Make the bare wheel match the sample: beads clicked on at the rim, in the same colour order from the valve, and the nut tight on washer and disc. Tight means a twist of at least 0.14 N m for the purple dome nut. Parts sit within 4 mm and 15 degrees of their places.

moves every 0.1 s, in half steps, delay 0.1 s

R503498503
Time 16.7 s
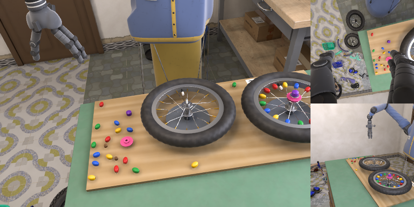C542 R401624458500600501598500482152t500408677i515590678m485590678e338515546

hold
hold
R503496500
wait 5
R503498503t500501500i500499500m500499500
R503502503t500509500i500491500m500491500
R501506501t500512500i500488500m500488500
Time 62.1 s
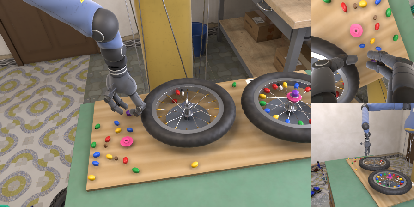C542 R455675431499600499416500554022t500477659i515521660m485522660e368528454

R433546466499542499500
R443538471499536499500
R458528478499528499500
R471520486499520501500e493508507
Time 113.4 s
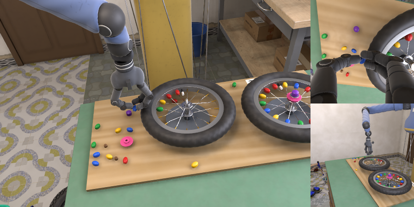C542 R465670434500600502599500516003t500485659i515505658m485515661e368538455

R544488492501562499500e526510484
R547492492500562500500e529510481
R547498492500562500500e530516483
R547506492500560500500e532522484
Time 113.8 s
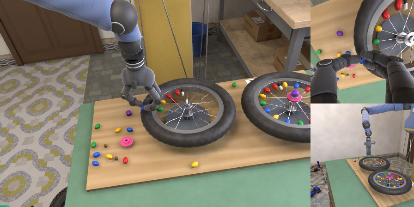C542 R474668432501600502596499472003t500485659i515505658m485515661e375540451

R544508492499560499500e532524487
R541510495499554499500e526522490
R534510496500546497500
R528506496500536497500
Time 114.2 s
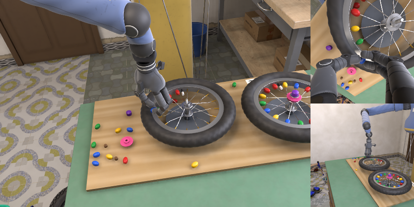C542 R483671430502600501576499435003t500485659i515505658m485515661e382544448

R520504498500528500500m500491495
R511500500
hold
R503496503499500499500
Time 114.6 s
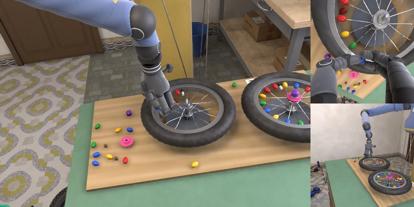C542 R486672430503600501565499424003t500485659i515505658m485515661e385547447

hold
hold
R507502505504496504500
R511508509508492509500
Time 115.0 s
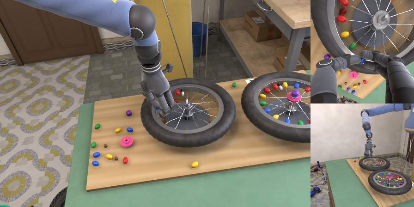C542 R486672430503600501565499424003t500485659i515505658m485515661e385547447

R514512509508492509500
R508514506507494507500
R505516506
R500518503
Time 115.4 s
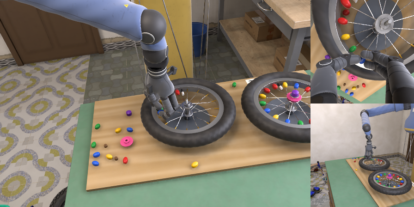C542 R488675431497600507569507428003t500485659i515505658m485515661e392548444

R500518503
R500514503
R501508501
hold
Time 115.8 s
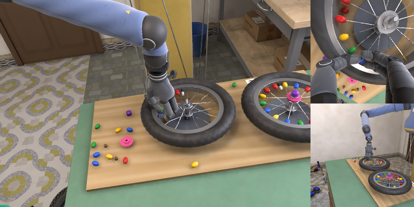C542 R488678431497600507569507428003t500484659i515505658m485515660e393551444

hold
R503500503
Rt500504499m500494497
Rt500501500m500498499
Rt500499500i500501500m500501500
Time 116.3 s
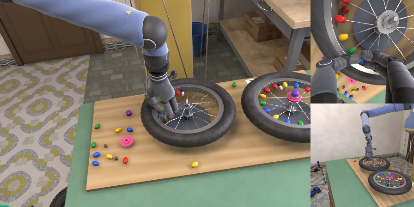C542 R488679431497600507569507428003t500484659i515505658m485515660e393551444

Rt500498500i500503500m500502500
Rt500496500i500504500m500504500
Rt500494500i500505500m500505500
Rt500494500i500510501m500502500
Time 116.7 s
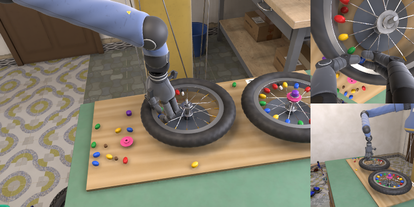C542 R488679431497600507569507428006t500483659i515507658m485517660e393551444

hold
Rt500496501i500507502
hold
R500498503499502499500
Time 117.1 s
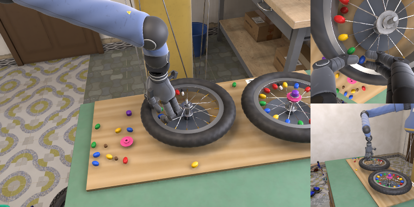C542 R488679431497600507569507428015t500480658i515516659m485519660e393551444

R503492503497512494500t500497502i500503501
R504486504495522491500
R504486504493526490500t500500501i500501500e467500517
R506490503493526490500t500503500
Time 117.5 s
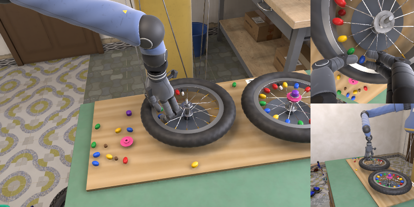C542 R489678431501600505563504422019t500477659i515518660m485519660e390551446

R506494500496518493500
hold
hold
Rt500504500i500496500m500495500
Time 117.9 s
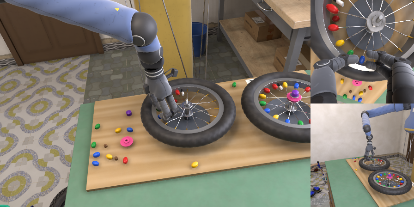C542 R489677431506600502552499415016t500480659i515519660m485519660e386551448

Rt500505500i500495500
Ri500495500m500495500
Rt500504500i500495500m500495500
Rt500504500i500495500m500495500
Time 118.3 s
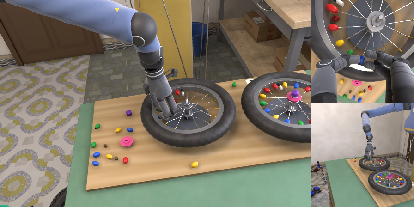C542 R489677431506600502552499415009t500484659i515515660m485515660e385551448

Rt500504500i500495500m500495500
Rt500504500i500495500m500495500
Rt500502500i500499500m500499500
Rt500502498i500498499m500498499
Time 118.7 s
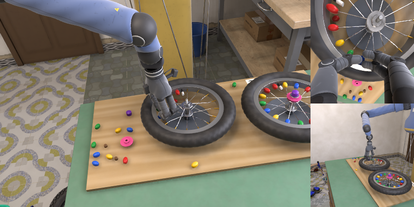C542 R489677431506600502552499415000t500489659i515509660m485508661e385551448

R501506501t500504497i500497498m500496498
R501514501t500504497i500496498
R503516503
R501518504t500501500i500499500
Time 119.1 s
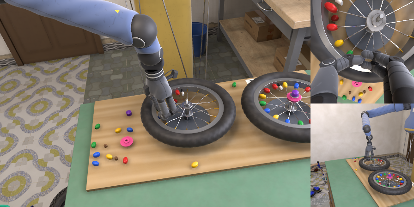C542 R490678431506600502552499415000t500492657i515506659m485505658e386552448

R500518506t500502500i500498500
R500518506t500502500i500498499
hold
hold
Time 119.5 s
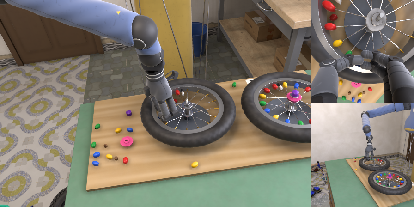C542 R490679431506600502552498415000t500492656i515505659m485505657e386553448

R498498507500498500500t500500501i500500499m500500502
R495480507500492500500t500494502i500507501m500507503
R486466505500476500500t500487503i500513501m500513502
R477458502500460500500t500486503i500515501m500515501e480464502
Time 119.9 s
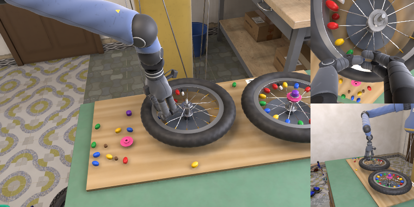C542 R489677431505600502556498417000t500489657i515509659m485508659e386552448

R469466502500448500500t500491501e480460502
R466478501500442503500t500496500m500505501e481470503
R463486501500438503500e481480506
R465490500500438503500e481480506
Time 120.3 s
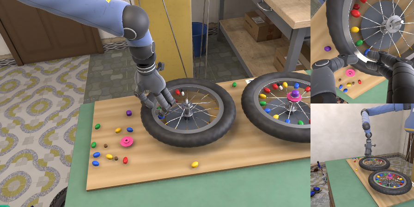C542 R482671431504600503583499445021t500478659i515521660m485521660e381545448

R463492499499438501500e478480509
R463494501499438501500e477482510
R465496503499438501500e481484509
R465496500499438501500
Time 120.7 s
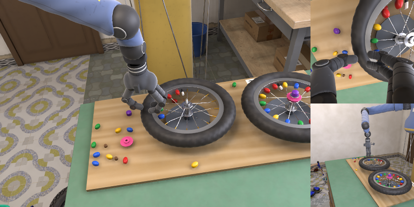C542 R474670430502600504599499487021t500477659i515522660m485521660e377541450

R465498500499438501500
R463500501499438501500
R463500501499436501500
R463502501497436500500e477482513
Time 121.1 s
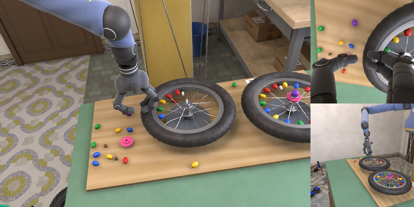C542 R466671430500600503595499532021t500477659i515522660m485521660e373538452

R463504501497438500500
R463508501497438500500
R463516501499438501500
R465524500497438500500
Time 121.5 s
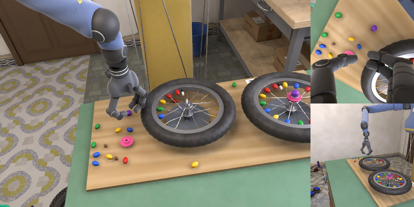C542 R458673430499600501570499571021t500477659i515522660m485521660e368535455

R466536501499438499500e482502513
R465544503499440499500
R467546500499446499500
R470542500497452500500
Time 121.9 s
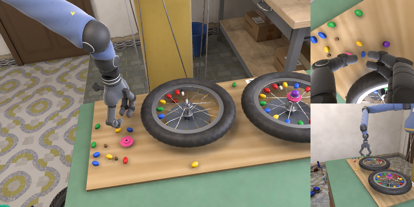C542 R451680429500600501538499593021t500477659i515522660m485521660e364535458

R477534502497462500500
R486522502499474499500
R494510503500486500500
hold
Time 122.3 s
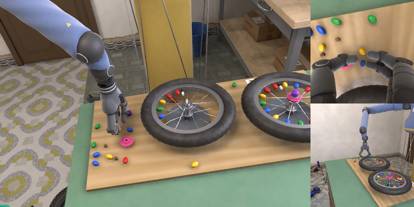C542 R446688429500600500509500600021t500477659i515522660m485521660e363538459

hold
R501496501
R501496501500498500500
R501496501500490500500
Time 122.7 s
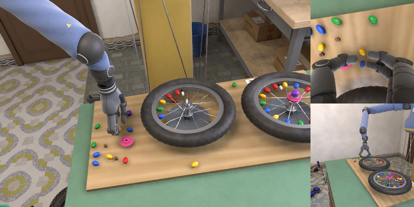C542 R446688429500600500508500600021t500477659i515522660m485521660e363538459

R499496501500480500500
R499496501500470500500
R497498500499460501500e503488494
R499498499499452501500
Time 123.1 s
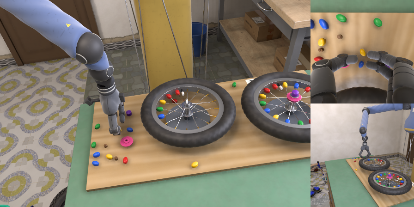C542 R445688429500600500491500600021t500477659i515522660m485521660e363537459

R499496499500446500500
R497496500500444500500
R497496500500442500500
R499496501500442500500e507488493
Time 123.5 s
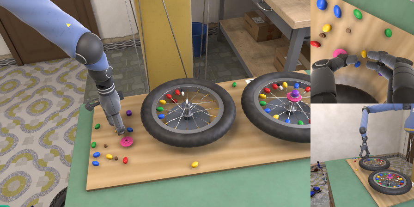C542 R444688428500600500453500588021t500477659i515522660m485521660e364534458

R496498501500442500500e499498501
R496496498500444500500e488512511
R494498500500446500500
R497498500499450501500
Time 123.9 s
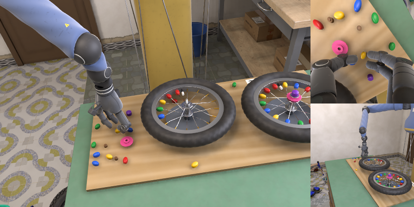C542 R443688428500600501421500562021t500477659i515522660m485521660e363534458

R500498500497456500500
R501498501500466500500
R499498501500476500500
R500496500500488500500
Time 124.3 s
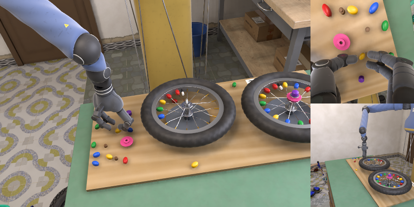C542 R443688427500600500407500536021t500477659i515522660m485521660e364533458

hold
hold
hold
R503504503500498500500
R504512502
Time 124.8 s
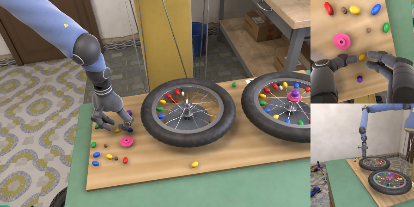C542 R443688427500600500406500533021t500477659i515522660m485521660e364533458

R504516502500498500500
R504514502
R503512503
R500510503
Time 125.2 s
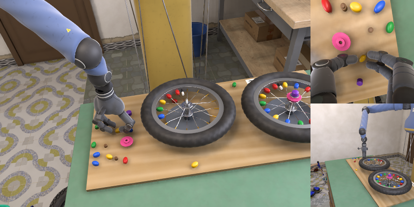C542 R443692427500600501405500532021t500477659i515522660m485521660e365535457

R500510503
R501508501
Re506498495
hold
